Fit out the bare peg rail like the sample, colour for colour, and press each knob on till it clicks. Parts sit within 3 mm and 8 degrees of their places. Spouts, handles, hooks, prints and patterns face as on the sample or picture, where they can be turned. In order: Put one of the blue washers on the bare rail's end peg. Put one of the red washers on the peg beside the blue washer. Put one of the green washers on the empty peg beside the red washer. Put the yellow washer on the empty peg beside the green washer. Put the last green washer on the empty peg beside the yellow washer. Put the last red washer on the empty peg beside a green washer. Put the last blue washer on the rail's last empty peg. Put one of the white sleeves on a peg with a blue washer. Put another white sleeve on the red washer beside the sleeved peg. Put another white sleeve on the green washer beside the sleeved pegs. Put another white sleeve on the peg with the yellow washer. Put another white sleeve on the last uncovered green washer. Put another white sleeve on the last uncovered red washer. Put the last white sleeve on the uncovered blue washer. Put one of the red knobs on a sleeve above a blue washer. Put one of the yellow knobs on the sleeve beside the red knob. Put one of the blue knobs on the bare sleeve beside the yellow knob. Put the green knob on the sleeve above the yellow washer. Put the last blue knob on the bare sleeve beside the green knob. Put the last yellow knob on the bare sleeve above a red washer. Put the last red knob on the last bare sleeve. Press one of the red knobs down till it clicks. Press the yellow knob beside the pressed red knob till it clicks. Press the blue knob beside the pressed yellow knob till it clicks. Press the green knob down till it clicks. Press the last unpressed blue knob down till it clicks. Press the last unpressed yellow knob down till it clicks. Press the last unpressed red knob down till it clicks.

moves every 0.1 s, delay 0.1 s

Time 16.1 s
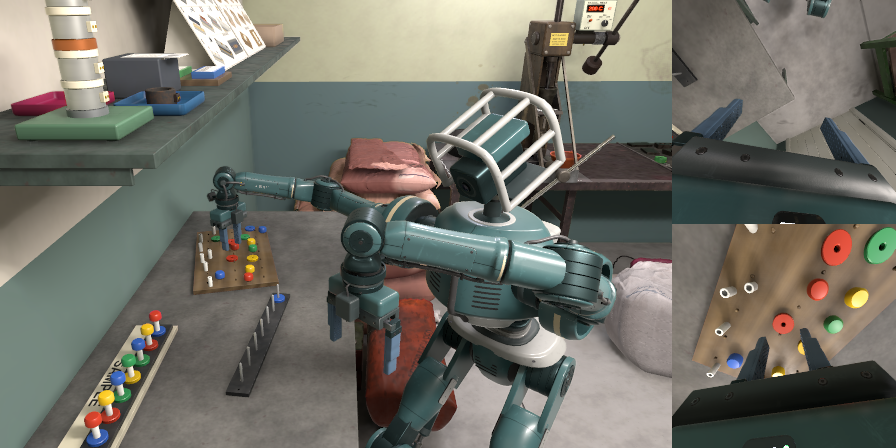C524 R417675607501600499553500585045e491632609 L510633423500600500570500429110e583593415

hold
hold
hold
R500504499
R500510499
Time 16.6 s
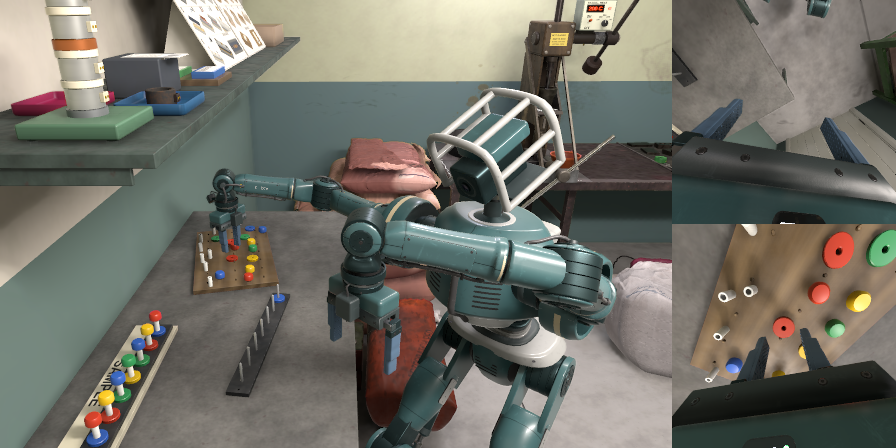C524 R417676607500600500553500585045e491632609 L510633423500600500570500429110e583593415

R500517499
R500520499
R500517500
R500511500
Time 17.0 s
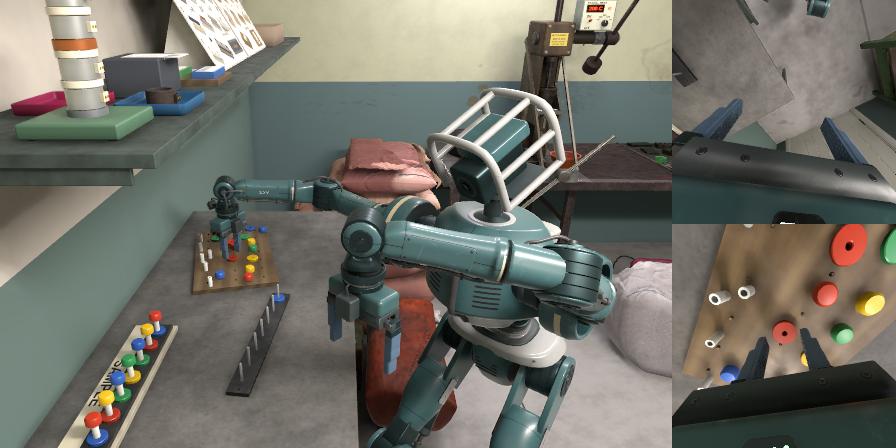C524 R417682607500600500553500585045e491632609 L510633423500600500570500429110e583593415

R500506500
hold
hold
R500499500500500500484
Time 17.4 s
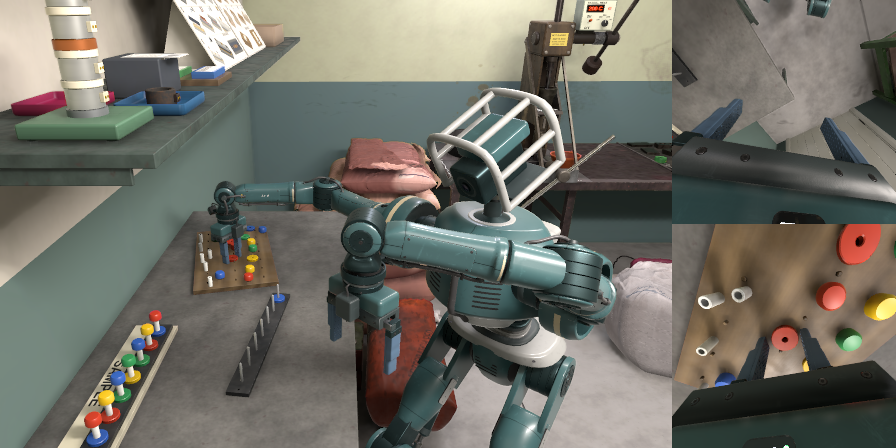C524 R417686607500600500553500585045e492632610 L510633423500600500570500429110e583593415

hold
R500500500
hold
R500499500
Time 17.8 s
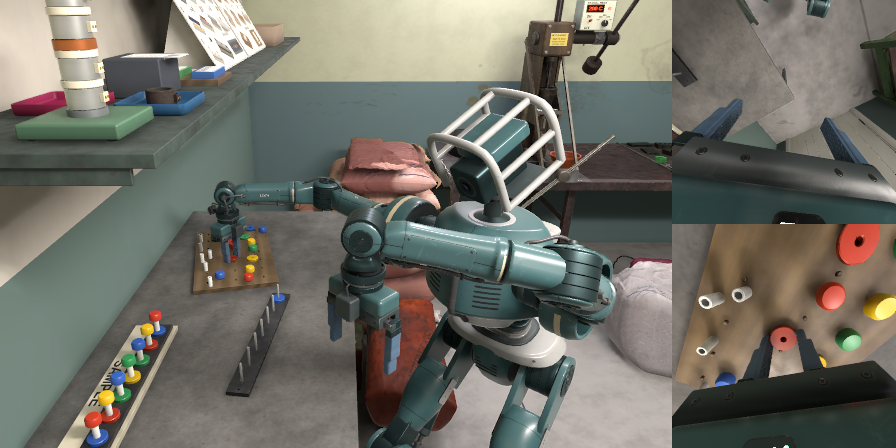C524 R417685607500600500553500585034e492632610 L510633423500600500570500429110e583593415

R500495500
R501488498
R505480490
R511476481e507502506
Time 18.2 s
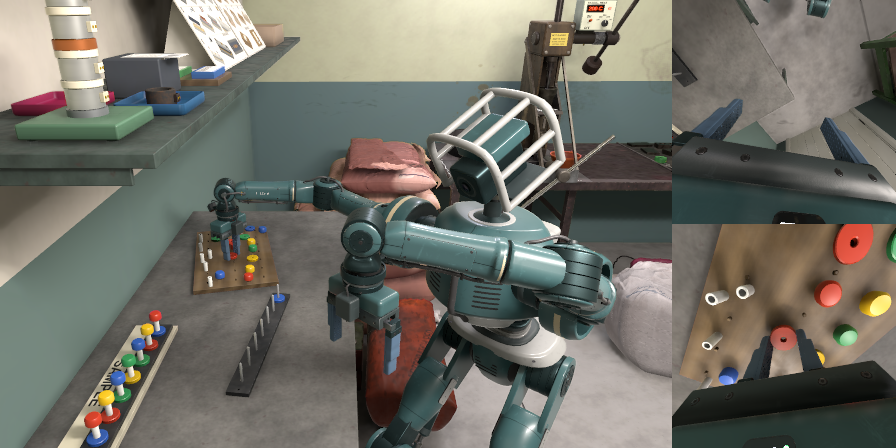C524 R417682606500600500553500585034e492632610 L510633423500600500570500429110e583593415

R518481470e510503508
R523490460500501500500
R525495456
R525495455500501500500
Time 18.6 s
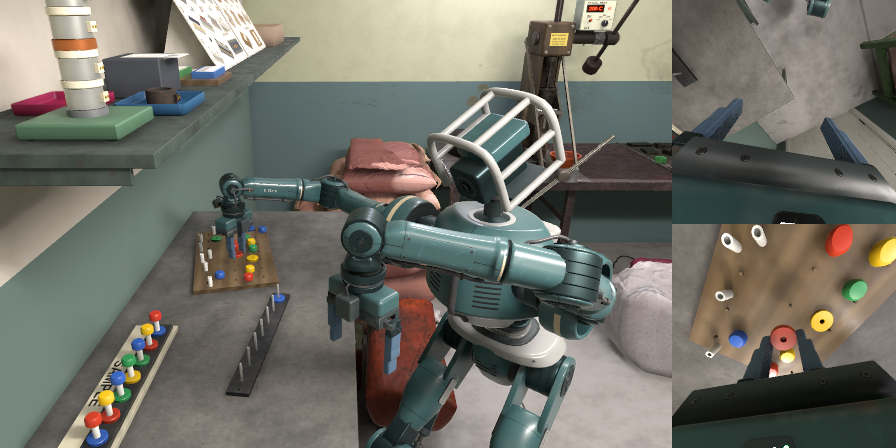C524 R424675594500600500553500585034e496633613 L510633423500600500570500429110e583593415

R525495455
R526496455499501499500
R526496455499501499500
R525496455499501500500e493503496
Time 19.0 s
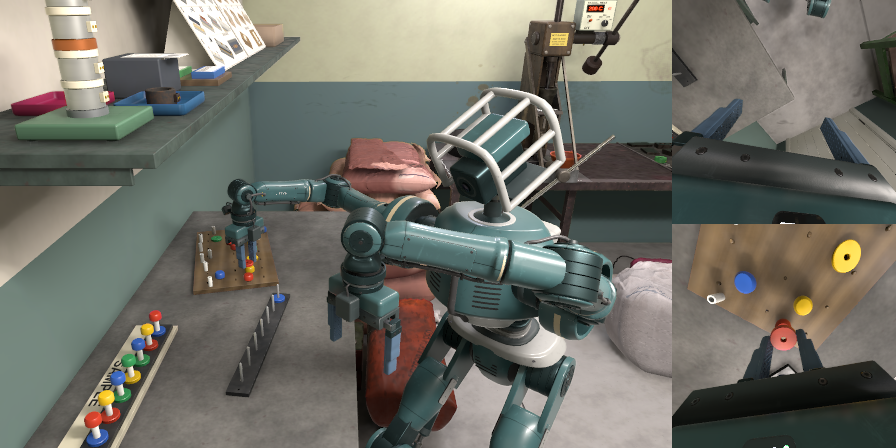C524 R437673573500600500555500584034e498632614 L510633423500600500570500429110e583593415

R525496455499501500500e490504493
R525495455
R526495455500501499500
R525496455500501500500
